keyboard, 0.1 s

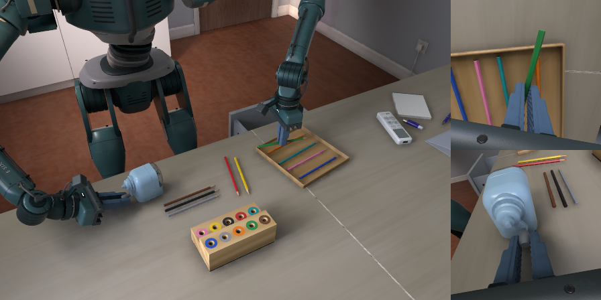R -258 734 665, 76 42 50, 55 1 -84, 13. L 164 708 872, -1 100 -3, -31 2 95, 6. Base. Camera 762, 0 65 76, 100 0 0

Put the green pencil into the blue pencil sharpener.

R> x1 L> a7 r3 s3 k1 e4 x6
